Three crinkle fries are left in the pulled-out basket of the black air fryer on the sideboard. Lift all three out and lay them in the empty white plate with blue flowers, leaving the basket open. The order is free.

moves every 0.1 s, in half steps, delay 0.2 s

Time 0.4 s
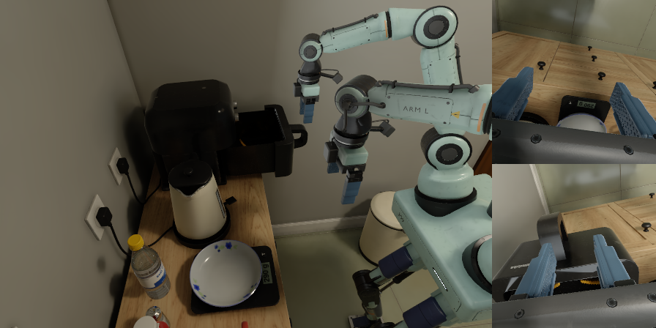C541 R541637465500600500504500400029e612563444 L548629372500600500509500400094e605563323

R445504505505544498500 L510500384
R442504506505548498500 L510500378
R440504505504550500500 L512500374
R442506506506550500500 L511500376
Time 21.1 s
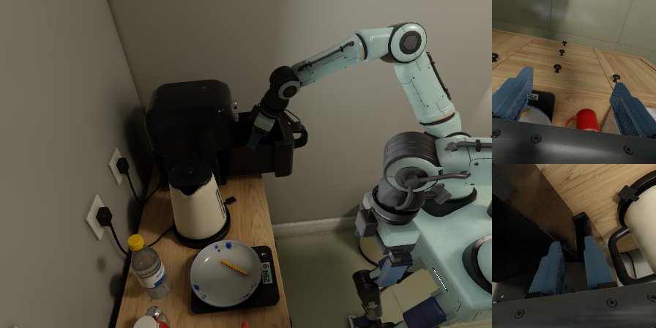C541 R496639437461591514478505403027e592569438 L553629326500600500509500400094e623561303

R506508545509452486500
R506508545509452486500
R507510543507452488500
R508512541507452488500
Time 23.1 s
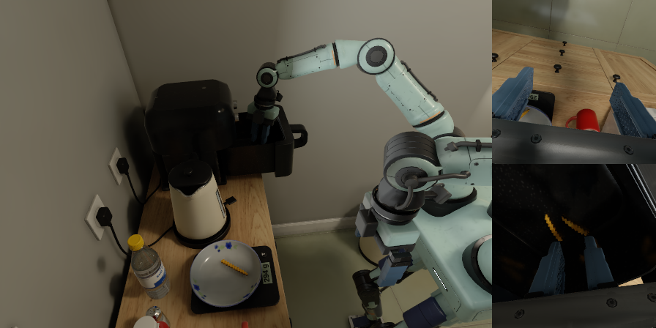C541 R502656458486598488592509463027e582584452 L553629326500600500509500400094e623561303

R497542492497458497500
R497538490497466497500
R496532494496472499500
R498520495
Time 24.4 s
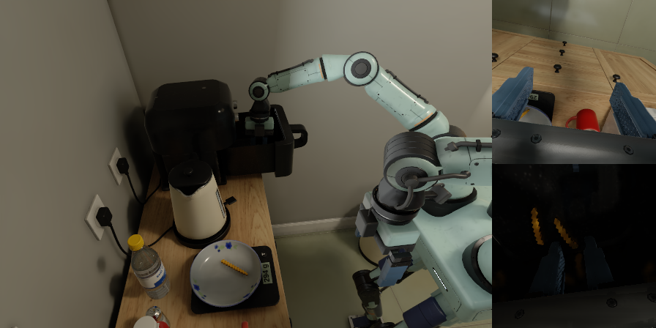C541 R501668456495598480600506501027e575594455 L553629326500600500509500400094e623561303

R481548488498484499500
R485544490498490499500
R488536491
R493522495
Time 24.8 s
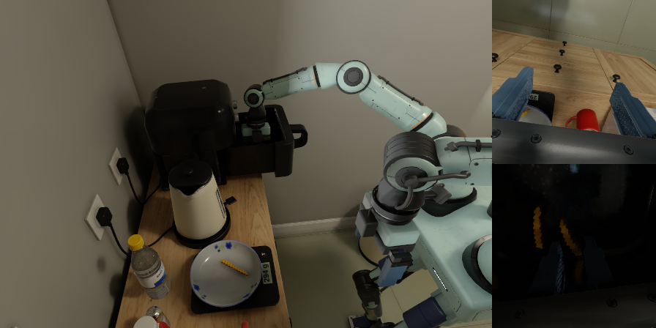C541 R498674454498598478599505512027e571600455 L553629326500600500509500400094e623561303

hold
hold
hold
hold
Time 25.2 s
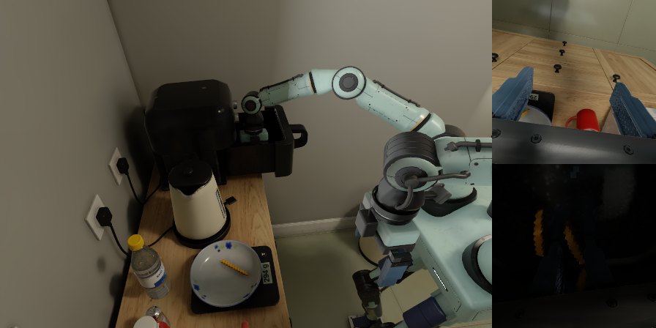C541 R497678454498598478599505513027e570602454 L553629326500600500509500400094e623561303

R500500500500500500497
R500500500500500500496
hold
R500500500500500500497
hold
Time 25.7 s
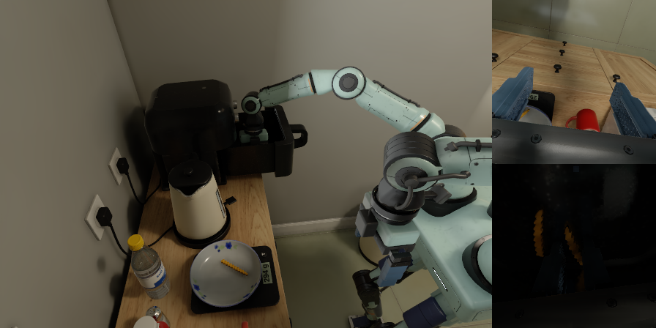C541 R497678454498598478599505513023e570602454 L553629326500600500509500400094e623561303

R500500500500500500497
hold
R500500500500500500497
hold
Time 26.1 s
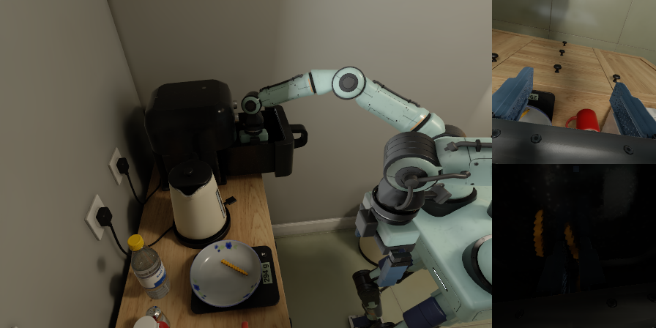C541 R497678454498598478599505513017e570602454 L553629326500600500509500400094e623561303

R500500500500500500497
hold
R500500500500500500497
hold
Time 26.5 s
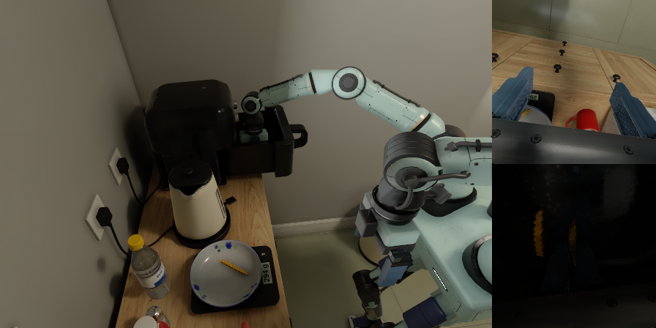C541 R497678454498598478599505513011e570602454 L553629326500600500509500400094e623561303

hold
hold
hold
R505484504
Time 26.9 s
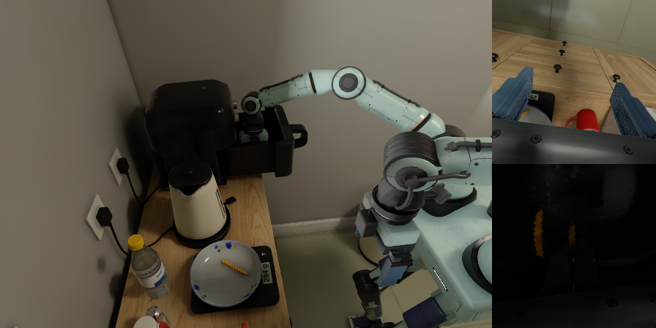C541 R497678454498598478599505513009e570602454 L553629326500600500509500400094e623561303

R509466510501500503500
R514444514500502504500
R517428517500506504500
R517414517498508506500
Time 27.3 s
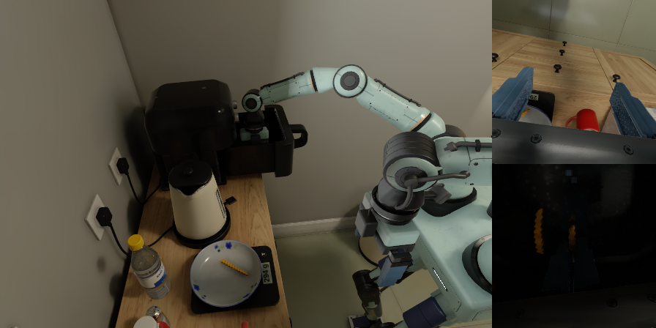C541 R498674455497598478599506513009e572599455 L552629326500600500509500400094e623561303

R517404517498512506500
R513398511499514508500
R507396503499516508500
R502404488497516507500
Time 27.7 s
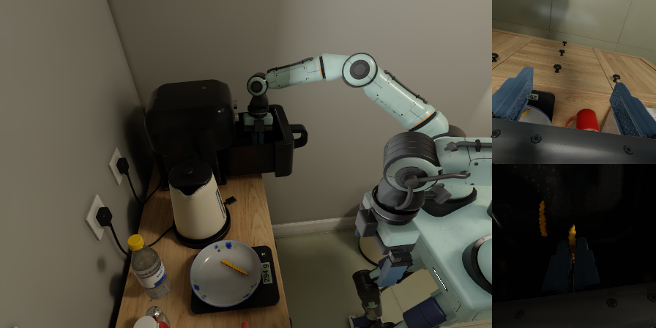C541 R500659457492597478599510507009e578591455 L553629326500600500509500400094e623561303

R497418473498516506500
R491432456498516506500
R488444437496518505500
R484456414496518505500
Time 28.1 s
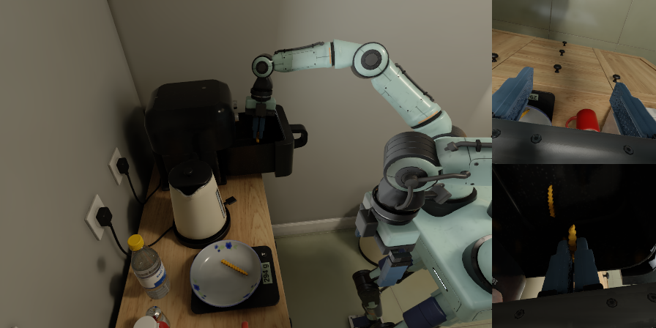C541 R500645454486597478599514498009e582584453 L553629326500600500509500400094e623561303

R479468391497520503500
R477480376497520503500
R477494365497520503500
R476506360497518503500
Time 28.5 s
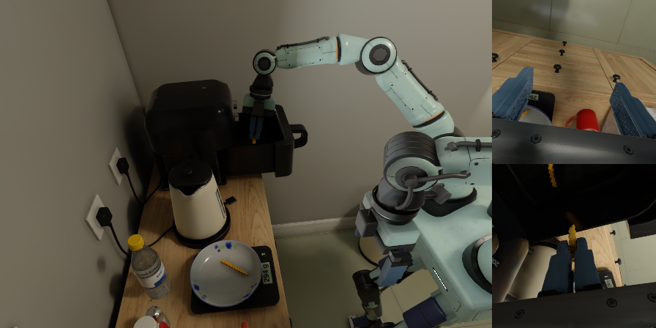C541 R497639439482596478598516487009e583580447 L553629326500600500509500400094e623561303

R476512360497516503500
R476520360497516503500
R476524360497514503500
R478528361497514503500
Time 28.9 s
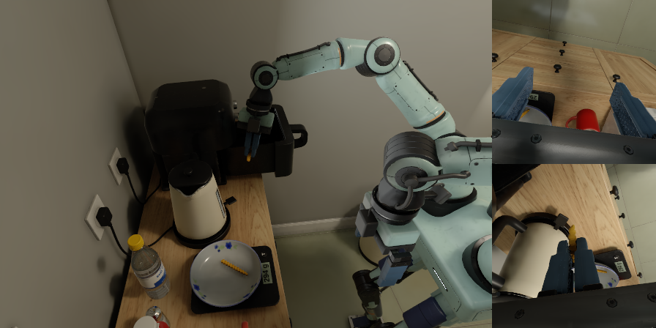C541 R493640416478595479596517477009e580579440 L553629326500600500509500400094e623561303

R478530363496514500500
R479534364496514500500
R478536363497512501500
R479538364497512501500
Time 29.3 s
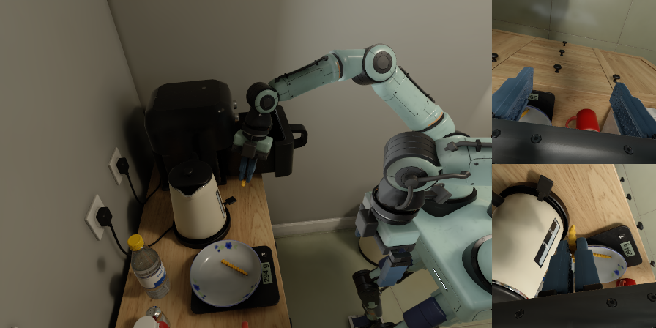C541 R490645394476595478594517469009e574582431 L553629326500600500509500400094e623561303

R479540365497512501500
R479544365497512501500
R478546367497512501500
R480550368497512501500
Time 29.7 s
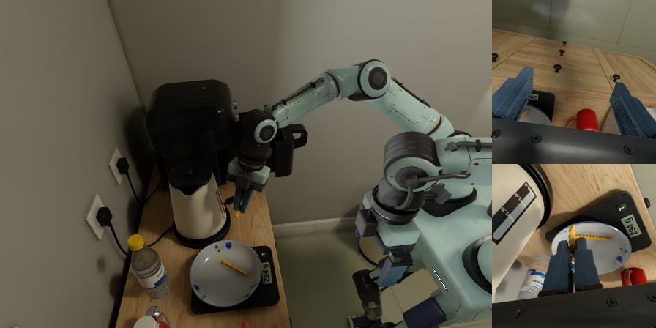C541 R486652372474594479591516463009e567587419 L553629326500600500509500400094e623561303

R480552373497510503500
R483556382497510503500
R484556397497508501500
R489556423497506501500
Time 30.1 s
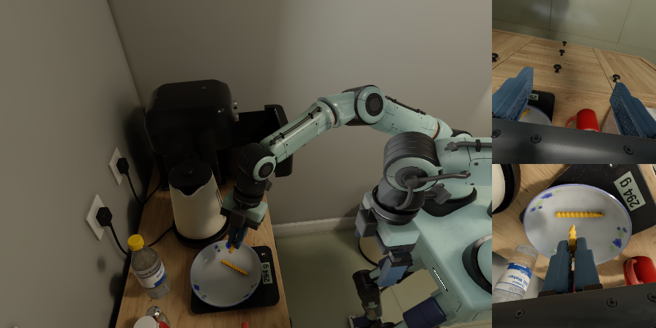C541 R483660352472594479589517457009e562597403 L553629326500600500509500400094e623561303

R492552448
R496538473
hold
hold
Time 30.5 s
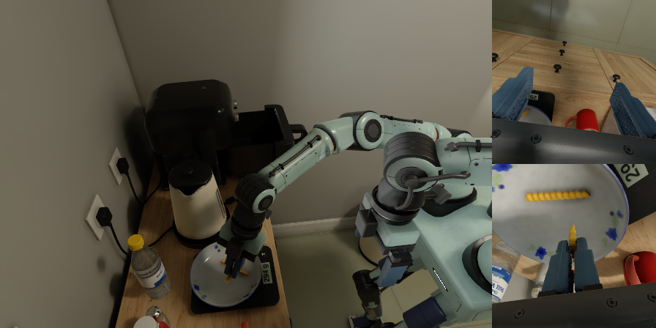C541 R481668341472594479588516454009e560605394 L553629326500600500509500400094e623561303

hold
hold
hold
R500514500
R500528500
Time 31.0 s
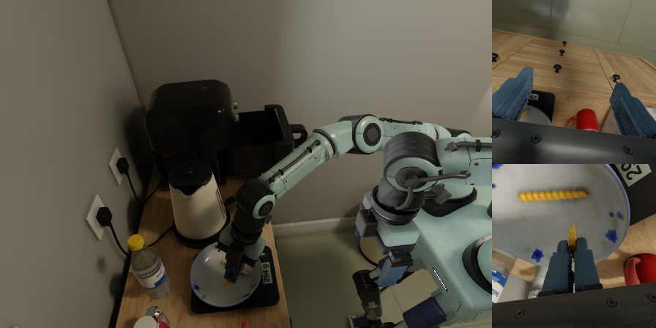C541 R481669341471593479587516454009e560606394 L553629326500600500509500400094e623561303

R500544500
R498548499
R500542500
R500534500
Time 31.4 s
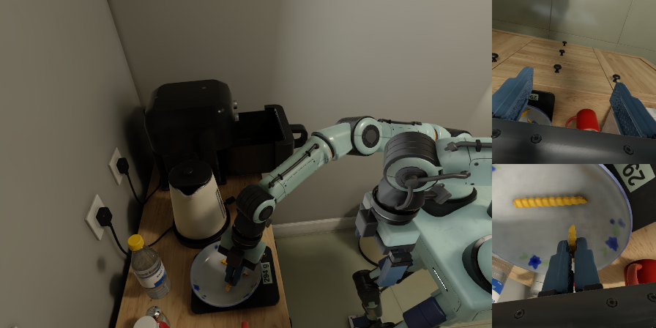C541 R481675341471593479587516454009e559608394 L553629326500600500509500400094e623561303

hold
R500512500
hold
hold
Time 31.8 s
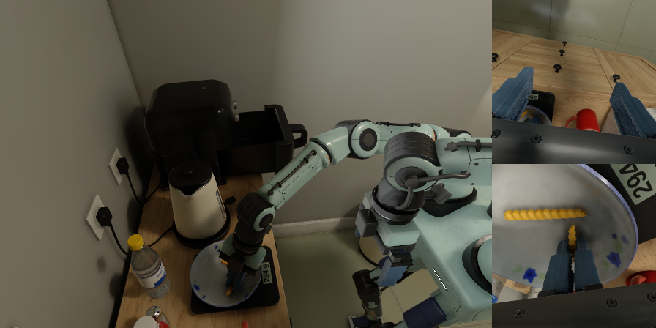C541 R481679341471593479587516454009e559609394 L553629326500600500509500400094e623561303

hold
R500500500500502500509
hold
hold
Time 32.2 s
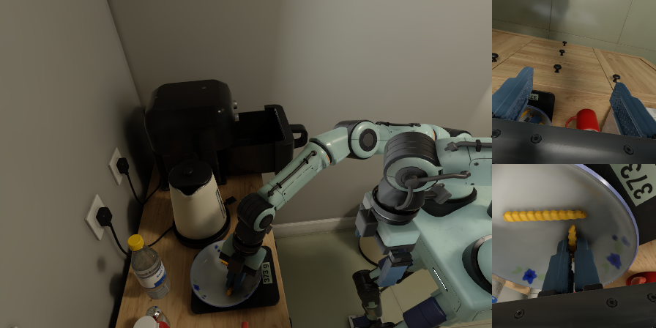C541 R481679341471593479587516454011e559609394 L553629326500600500509500400094e623561303

R500498500500500500500
hold
hold
hold
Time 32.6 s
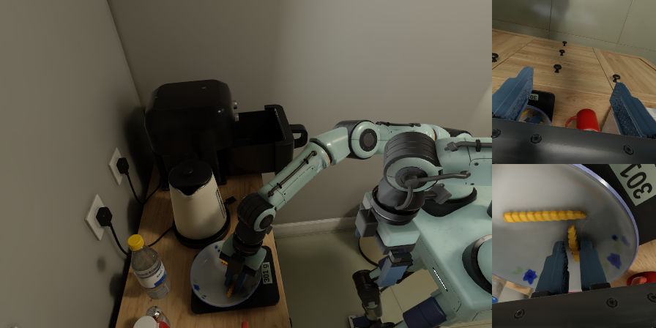C541 R481679341471593479587516454018e559609394 L553629326500600500509500400094e623561303

R502486507
R504470517
R512452537499502497500
R520442559498502495500e511442562
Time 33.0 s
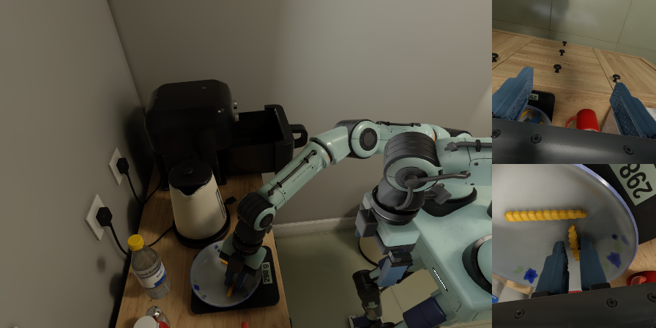C541 R481677342471593479587517454018e559608395 L553629326500600500509500400094e623561303

R527436585497504492500
R533434605497504492540
R535436614497506490540
R538438619495506490540
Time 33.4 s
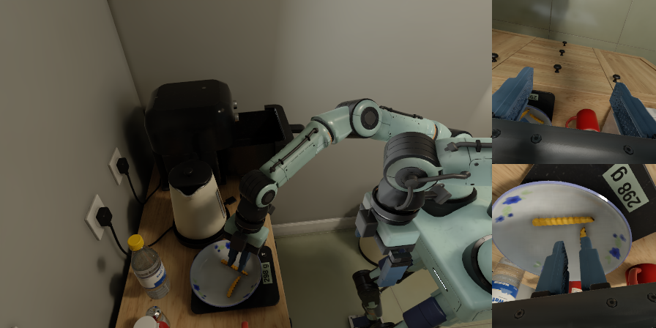C541 R485668353474594478587513452035e562597406 L553629326500600500509500400094e623561303

R539442622495506490536
R538444624495504490500
R538446626495504490500
R537448628497504490500
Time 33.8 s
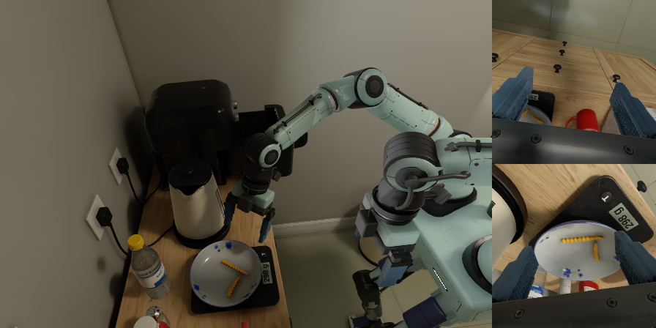C541 R491658373478595476586508449094e568586422 L553629326500600500509500400094e623561303

R537448628497506490500
R536452629497506490500
R534454629495504490500
R533456631495504490500
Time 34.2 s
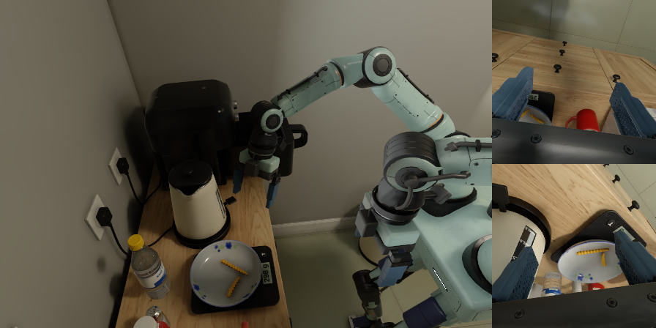C541 R497650393482595475584502446094e577580433 L553629326500600500509500400094e623561303

R531458632497504490500
R530462634497504490500
R528466635497504490500
R525472636497502490500
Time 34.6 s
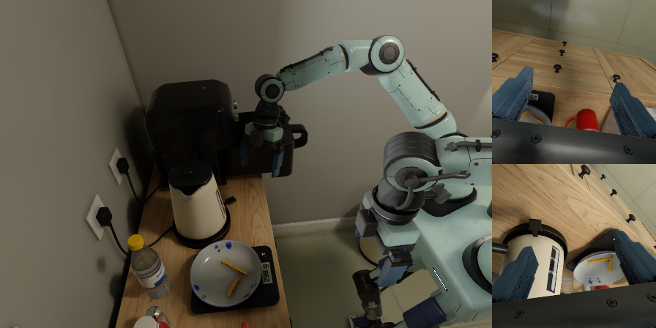C541 R502643415486595474583497444094e583576441 L553629326500600500509500400094e623561303

R522478639497502490500
R517488639499500491500
R508502636498498493500
R502516629500494496500
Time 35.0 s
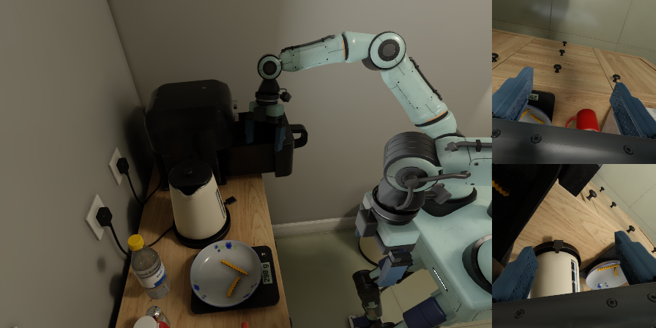C541 R506639437491596472582491444094e586578447 L553629326500600500509500400094e623561303

R492534610501490498500
R486550591502486501500
R480568563503484503500
R477582543505480504500
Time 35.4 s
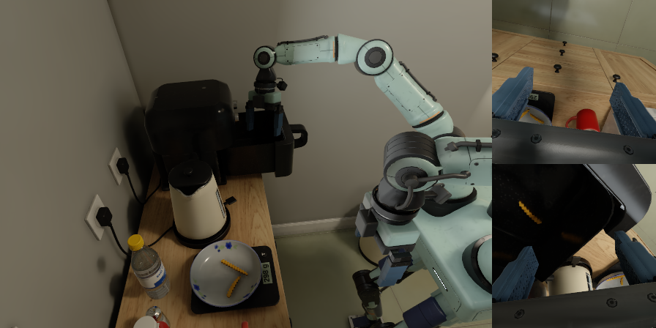C541 R505643456494596472585490448094e581585453 L553629326500600500509500400094e623561303

R476594519506478507500
R477598504505476508500
R479590494505478508500
R482574491503482508500
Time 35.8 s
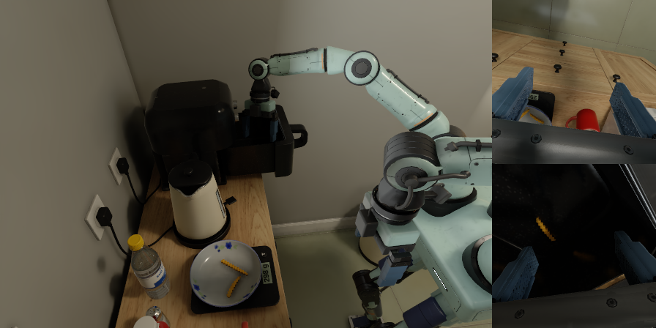C541 R501657461494596473590494458094e576593455 L553629326500600500509500400094e623561303

R488548491502488505500
hold
hold
hold
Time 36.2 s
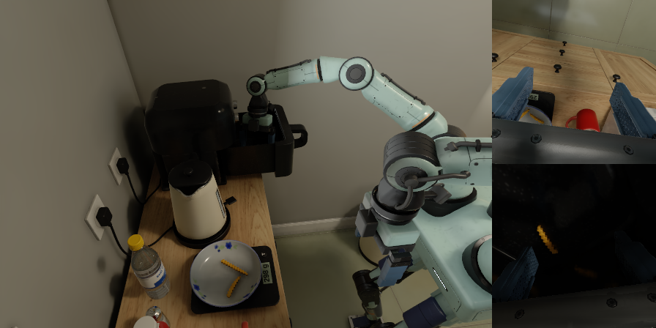C541 R499666460493596474594497465094e574596456 L552629326500600500509500400094e623561303

hold
R496516494502494501500
R491532490503490503500
R488548487503490503500
R486554486503492503500
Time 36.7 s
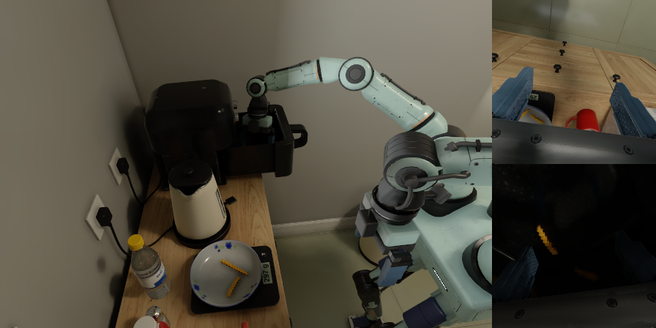C541 R499668459493596475594498467094e574597456 L553629326500600500509500400094e623561303

R487548489501494503500
R491540490
R493524495
hold
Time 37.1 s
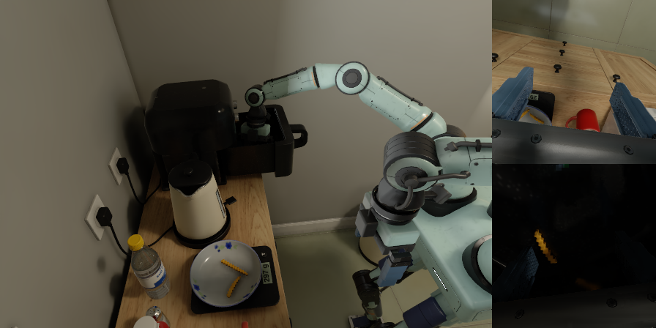C541 R497676457493597475596500471094e571600455 L553629326500600500509500400094e623561303

R498504499
hold
hold
R500500500500500500460
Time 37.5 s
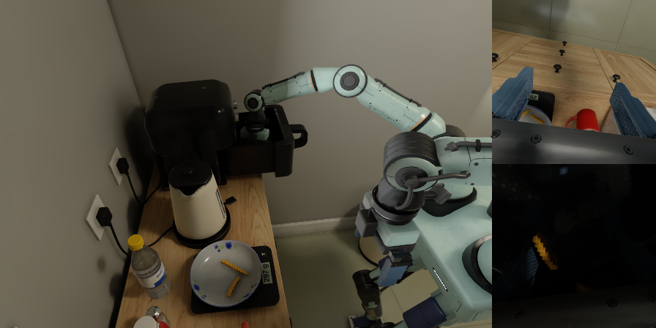C541 R496678456493597475596500472094e571601455 L553629326500600500509500400094e623561303

R500500500500500500460
R500500500500500500460
R500500500500500500465
hold
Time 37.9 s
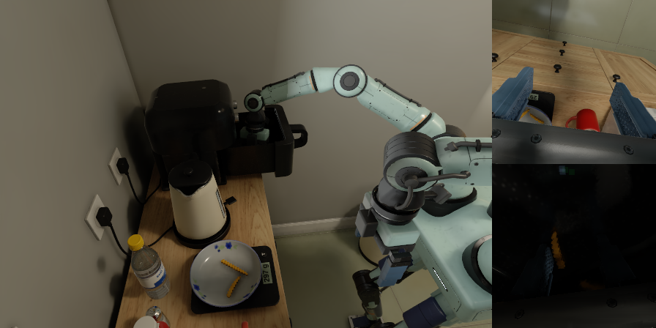C541 R496678456493597475596500472036e571601455 L553629326500600500509500400094e623561303

hold
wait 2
R500500500500500500497
R500500500500500500496
hold
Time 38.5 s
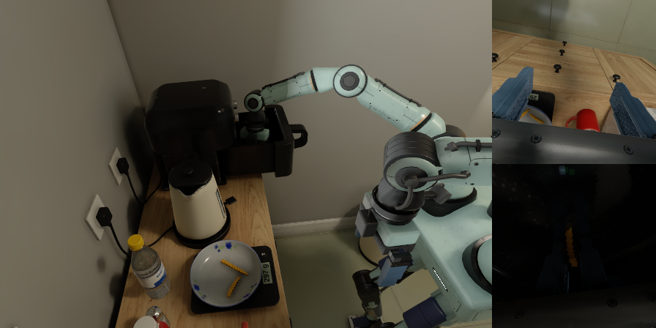C541 R496678456493597475596500472016e571601455 L553629326500600500509500400094e623561303

R500500500500500500497
hold
R500500500500500500497
hold
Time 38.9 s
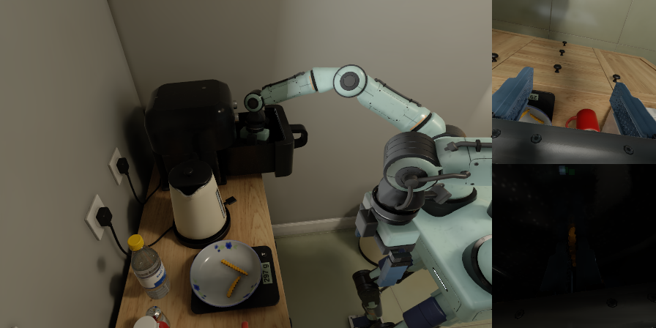C541 R496678456493597475596500472012e571601455 L553629326500600500509500400094e623561303

hold
hold
hold
R505480504500502500500
R509458510500506500500
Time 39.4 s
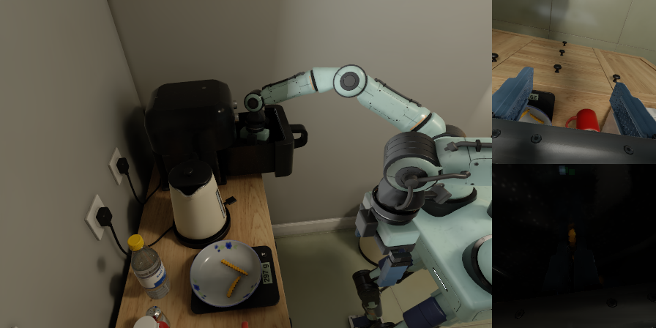C541 R496678456493597475596500472009e571601455 L553629326500600500509500400094e623561303

R513426516499516502500
R517404517497524503500
R516386515496532505500
R515376506493538506500
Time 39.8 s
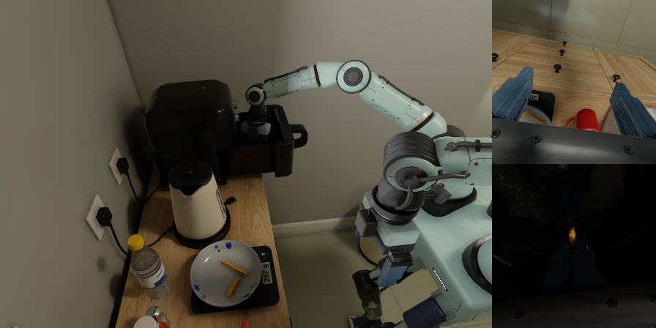C541 R498669458490596476594501465009e575595455 L553629326500600500509500400094e623561303

R509380488493542506500
R504390467493542506500
R496408438494540504500
R490426415494536504500
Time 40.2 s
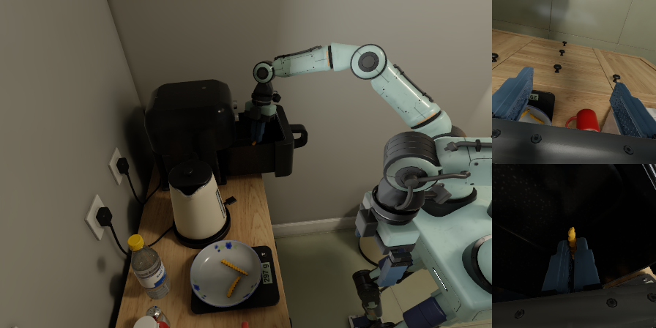C541 R500649458481595476584502445009e582584453 L553629326500600500509500400094e623561303

R485448389494532504500
R483466371494528504500
R481486360497524503500
R479500355497522503500
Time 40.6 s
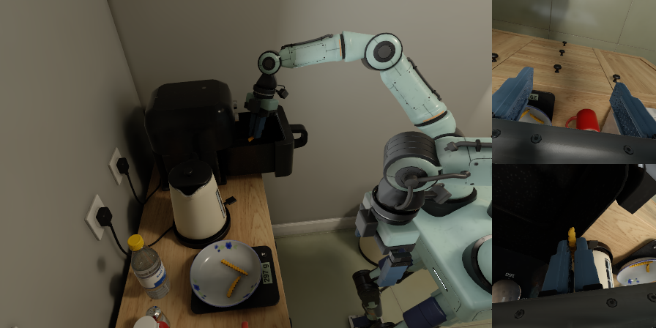C541 R498639442475594477572502430009e587577447 L553629326500600500509500400094e623561303

R477510354497520503500
R477518354497518503500
R476524356499516502500
R473530357499514502500
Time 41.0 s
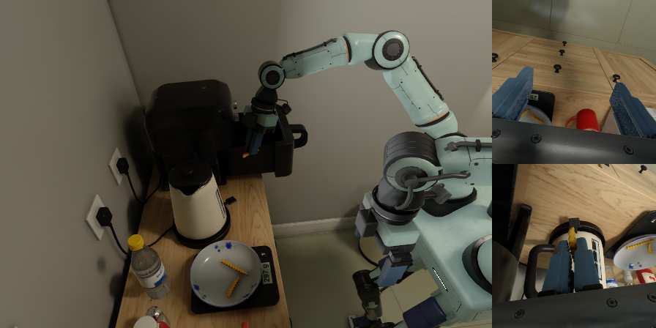C541 R494640418471593479563502422009e585575440 L553629326500600500509500400094e623561303

R473534357499512502500
R471536358499512502500
R470540360499512502500
R466542360499512502500
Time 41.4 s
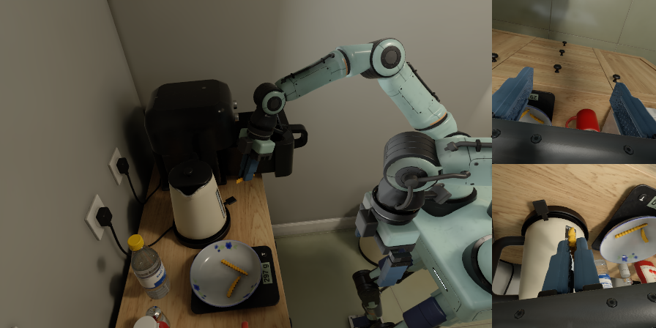C541 R490645396469593481557502418009e578578431 L553629326500600500509500400094e623561303

R465546362499512502500
R464548364499512502500
R462552365499512502500
R462556370499512502500
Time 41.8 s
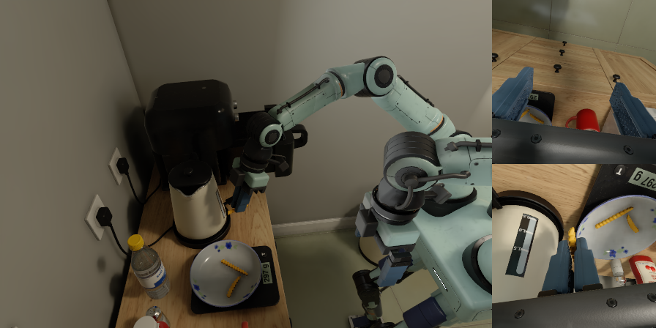C541 R484652373467593483551503414009e569585416 L553629326500600500509500400094e623561303

R462558381499510502500
R467560395499508504500
R474560422499506504500
R482556446
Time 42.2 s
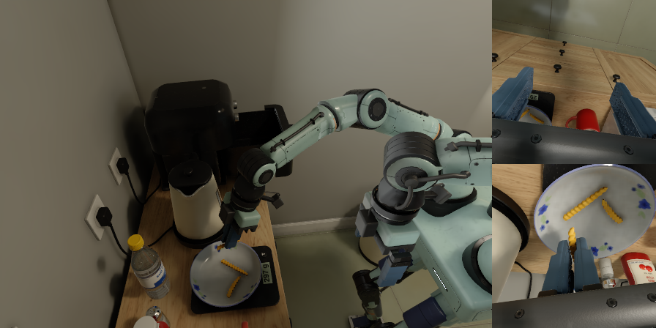C541 R478662354465592485546503411009e563598400 L553629326500600500509500400094e623561303

R490540470
R494522487500502500500
hold
hold
